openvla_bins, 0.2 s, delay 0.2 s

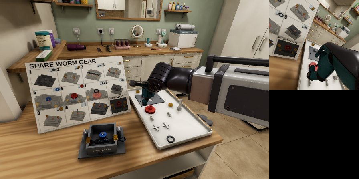R 41 48 627, -16 79 59, 2 -60 80, 16, tips 17 23 104, 17 72 106, 6 36 87, -9 31 78, -18 32 70. Base. Camera 1297, 4 -87 -50

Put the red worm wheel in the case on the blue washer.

142 128 142 117 144 129 43 128 128 128 128 128 128 128 128 128 128 128 128 128 128 128 128 128 128
